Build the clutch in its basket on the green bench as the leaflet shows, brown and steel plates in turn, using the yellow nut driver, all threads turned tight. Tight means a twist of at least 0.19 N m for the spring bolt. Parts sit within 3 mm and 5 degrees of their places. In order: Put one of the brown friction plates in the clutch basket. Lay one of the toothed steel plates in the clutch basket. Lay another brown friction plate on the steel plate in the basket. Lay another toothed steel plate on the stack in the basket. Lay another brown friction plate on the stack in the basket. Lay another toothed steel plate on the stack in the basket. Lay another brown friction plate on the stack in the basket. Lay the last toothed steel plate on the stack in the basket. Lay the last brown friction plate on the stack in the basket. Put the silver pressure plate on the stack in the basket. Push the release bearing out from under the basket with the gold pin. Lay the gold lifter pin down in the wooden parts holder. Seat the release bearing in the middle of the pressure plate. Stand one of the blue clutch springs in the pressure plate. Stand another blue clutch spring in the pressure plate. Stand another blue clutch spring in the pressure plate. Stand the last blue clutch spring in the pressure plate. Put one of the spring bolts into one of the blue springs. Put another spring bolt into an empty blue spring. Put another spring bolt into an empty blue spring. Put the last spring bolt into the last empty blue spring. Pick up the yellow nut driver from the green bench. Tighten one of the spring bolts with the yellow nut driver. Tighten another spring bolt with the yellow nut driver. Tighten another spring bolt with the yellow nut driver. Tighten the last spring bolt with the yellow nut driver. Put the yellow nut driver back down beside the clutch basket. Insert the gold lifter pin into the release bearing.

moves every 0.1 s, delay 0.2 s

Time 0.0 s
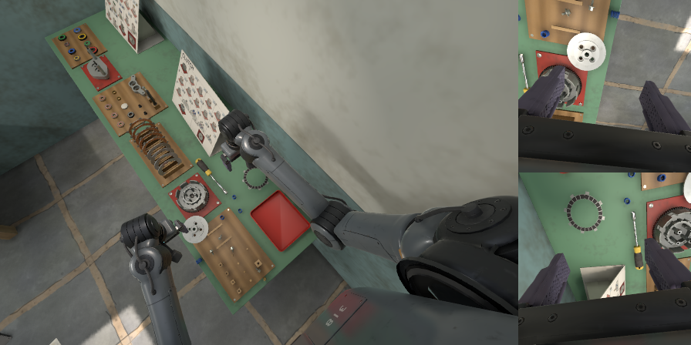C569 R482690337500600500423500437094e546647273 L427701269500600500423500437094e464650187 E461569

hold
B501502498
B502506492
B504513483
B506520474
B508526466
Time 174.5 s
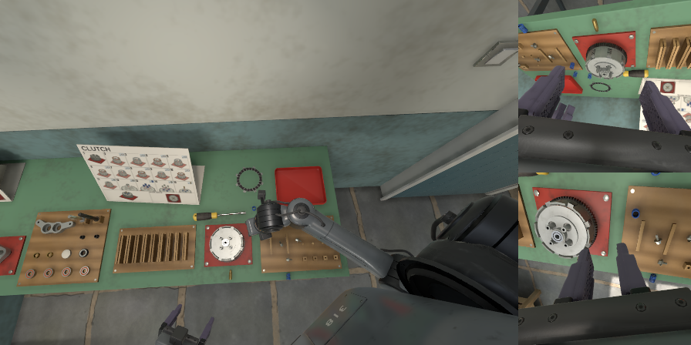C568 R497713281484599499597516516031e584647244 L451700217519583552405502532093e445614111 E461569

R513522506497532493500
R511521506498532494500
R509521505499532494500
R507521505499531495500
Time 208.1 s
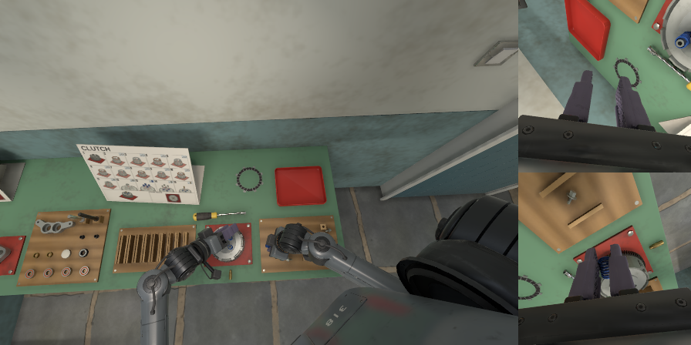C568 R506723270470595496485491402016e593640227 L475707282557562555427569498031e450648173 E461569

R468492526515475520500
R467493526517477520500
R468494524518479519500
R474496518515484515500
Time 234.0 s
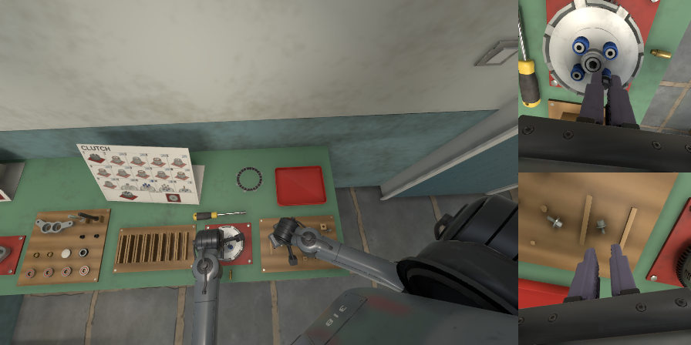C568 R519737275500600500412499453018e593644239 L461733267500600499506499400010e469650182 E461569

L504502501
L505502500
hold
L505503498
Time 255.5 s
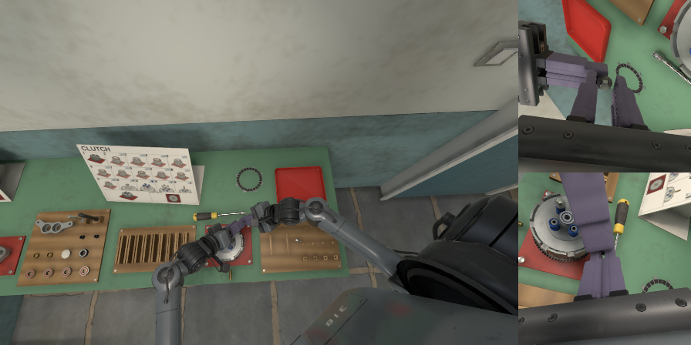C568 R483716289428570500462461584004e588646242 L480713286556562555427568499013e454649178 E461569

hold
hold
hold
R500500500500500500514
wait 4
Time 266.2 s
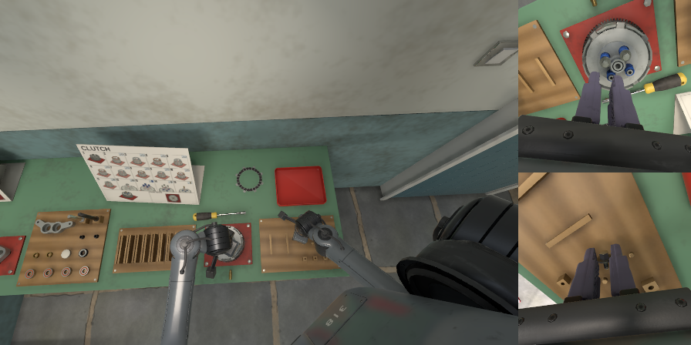C568 R537746285499600500533501594017e585642225 L470716267501600500411500545015e453647192 E461569

R499516506
R500517502e497504511
R500517501
R500513501
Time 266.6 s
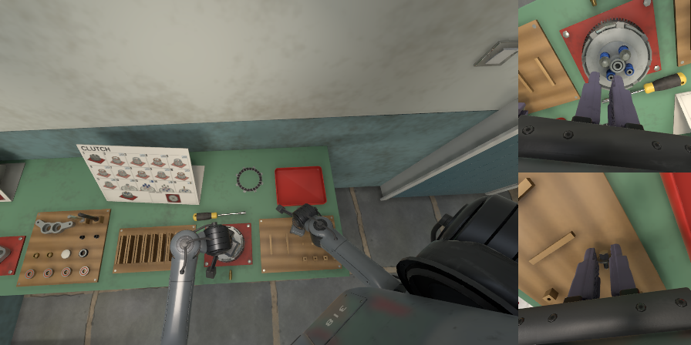C568 R536752289500600499533501594017e582645230 L470716267500600500411500546015e453647192 E461569

R500508499
R500504499
hold
hold
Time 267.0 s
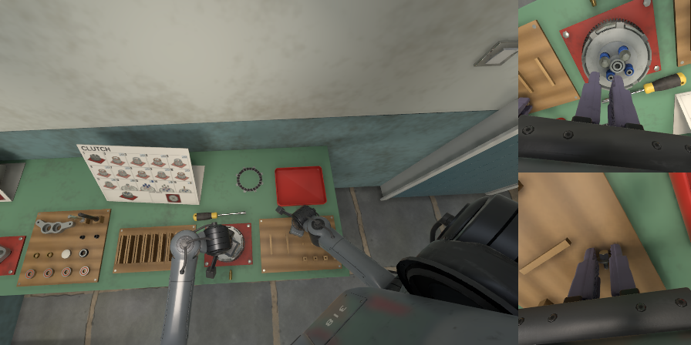C568 R537756289499600500533501594017e580646232 L470716267501600500411500546015e453647192 E461569

R500500500500500500512
hold
hold
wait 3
R500499500
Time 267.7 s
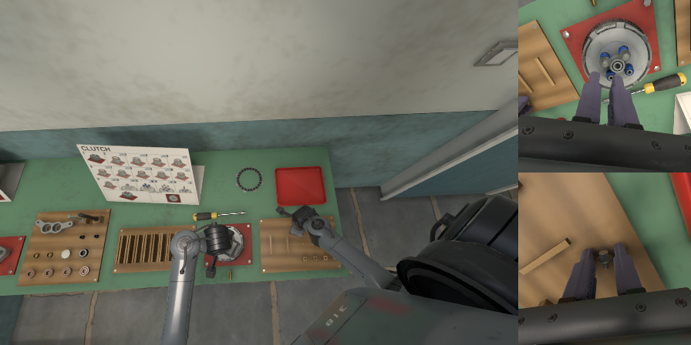C568 R537756289499600500533501594029e580646232 L470716267501600500411500546015e453647192 E461569

R500493500
R500485500
R501474500
R503465499500500500489
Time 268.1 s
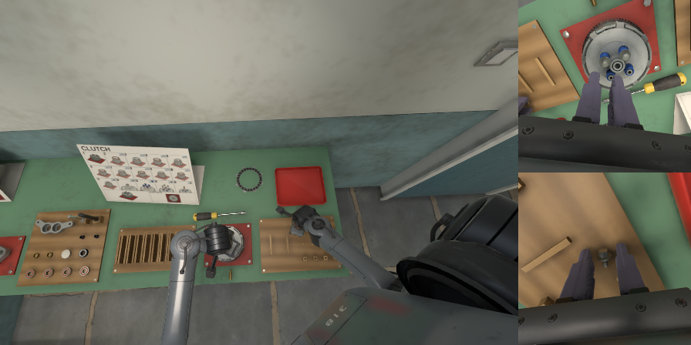C568 R536753289499600500533501594029e581645230 L470716267501600500411500546015e453647192 E461569

R508460498e517490483
R513462496e518488483
R511481497500500499500e510493489
R504503498
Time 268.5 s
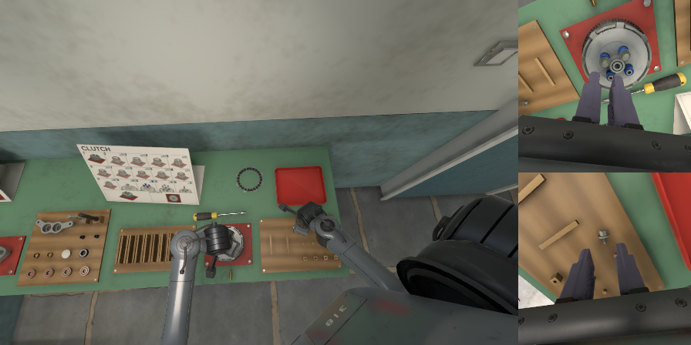C568 R540736288499600500533500594029e588640223 L470716267501600500411500545015e453647192 E461569

R500508500
R500503500
L501500500
hold
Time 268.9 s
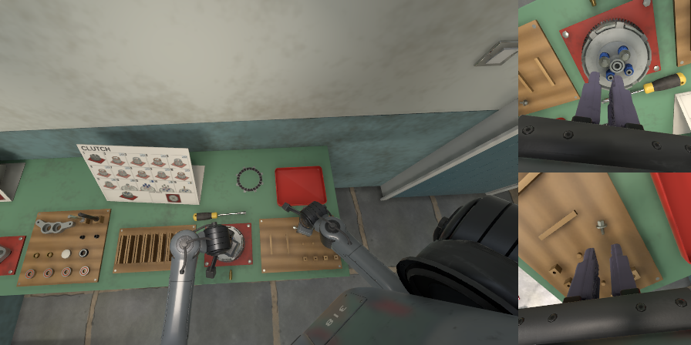C568 R541737288500600500533500594018e588640222 L470716267501600500411500545015e453647192 E461569

hold
hold
R501509500
R501519500
R500528499
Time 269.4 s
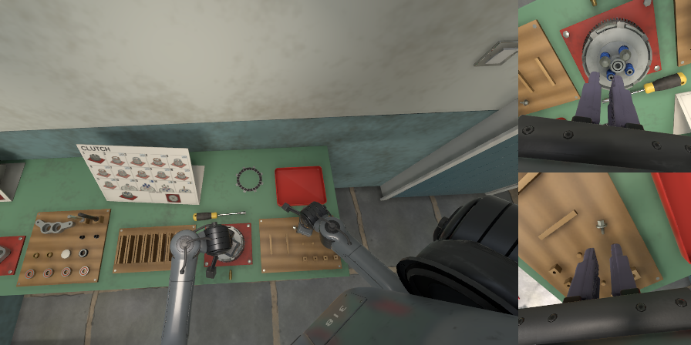C568 R541739287500600500533500594018e587641223 L470716267501600500411500546015e453647192 E461569

R500532499
R500528499
R500521500e496504511
R501514500
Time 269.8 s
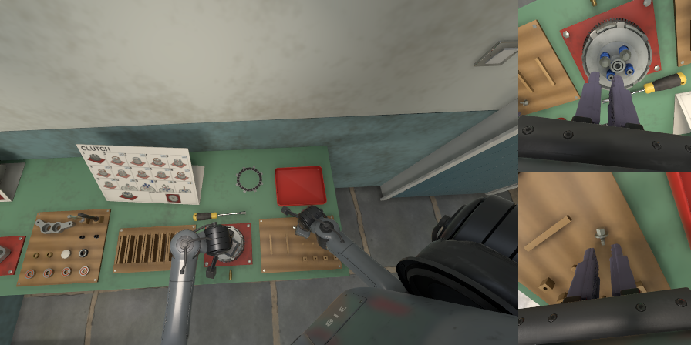C568 R541751287500600500533500594018e583643227 L470716267500600500411500545015e453647192 E461569

R500509501
hold
hold
R501500500500500500481
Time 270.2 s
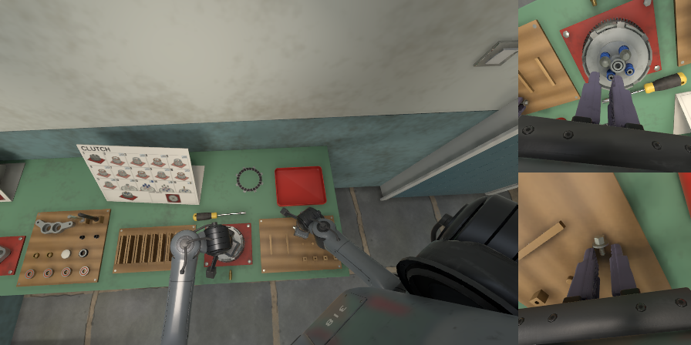C568 R541756287500600500533500594018e582645230 L470716267500600500411500546015e453647192 E461569

hold
hold
hold
hold
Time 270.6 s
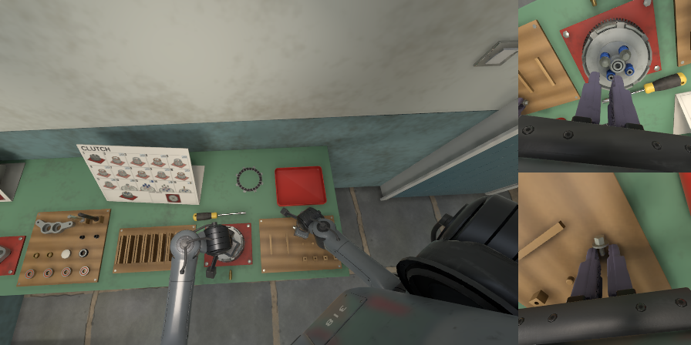C568 R541756287500600500533500594004e582644230 L470716267501600500411500546015e453647192 E461569

hold
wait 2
R499489499 L500499502504497498507
R498478500501500500500 L499498505508493496500
R492469501503497501500 L498497508513489491500
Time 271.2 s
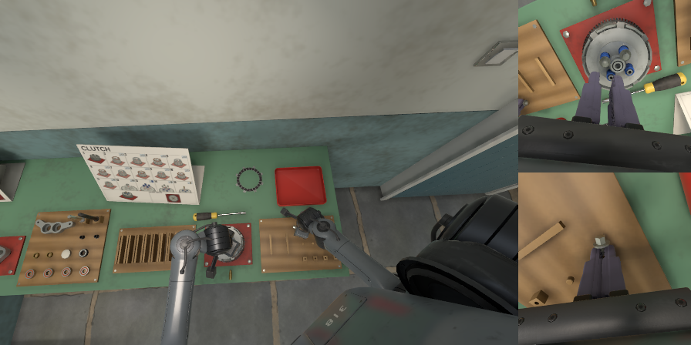C568 R541754287500600500533500594004e583644229 L470716268502600503410500544015e452647191 E461569

R484463507506493502500e519494496 L499495512519486486500
R467464514511486504500e524497511 L499491513520484482500
R451469519516478507500e522501525 L500488514519484478500
R440471520517473511500e514503528 L501486514516484475500
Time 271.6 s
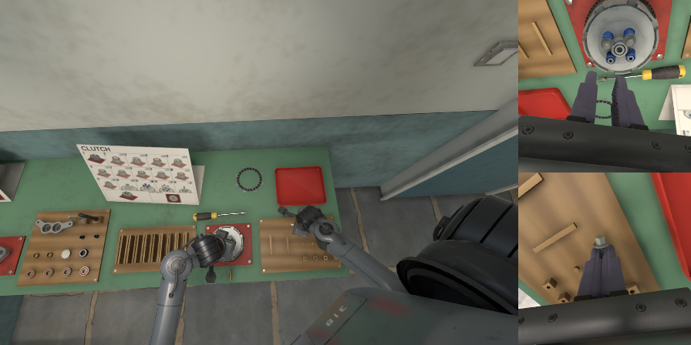C568 R533739290496599509522492597004e591642228 L470714272517595527404510526022e443646176 E461569

R436473515515471513500e506504524 L501485511512485473500
R436474507511470517500e500504517 L503485508507486471500
R438474500507470520500e497504513 L503485506503487471500
R444477493502472523500e495504513 L507490507500490475500
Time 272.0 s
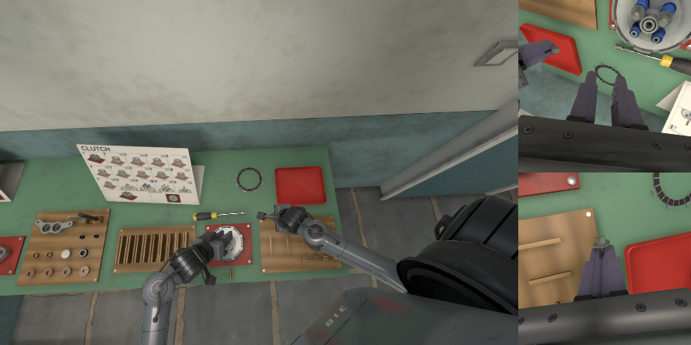C568 R506727296470592524484470594004e594643239 L470708277542576550411544508022e445646168 E461569

R451480486497475524500e493505516 L509497508497493482500
R466485484495481521500e494504515 L509503509498496490500
R479490486495488515500e496503512 L508507508
R491496491496494508500 L506506504
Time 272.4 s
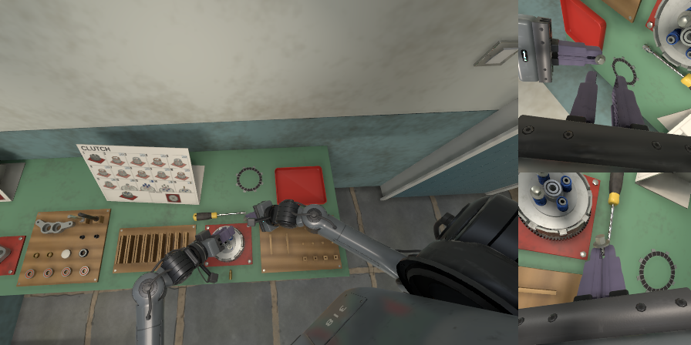C568 R485718292436576507463461584004e592645245 L473706280555563555426567498022e448647171 E461569

hold
R500500500
hold
R500500500
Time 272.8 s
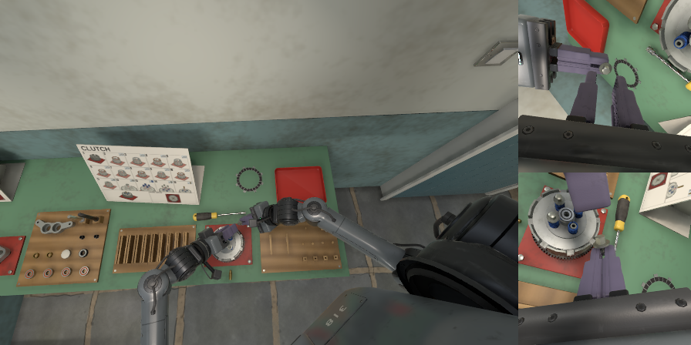C568 R483717289430572501461461584004e591645247 L475707281556563555426568498022e449647172 E461569

L502503502500500498500
L505507504501501497500
L508510506502502496500
L509511508502502496500
L508510508
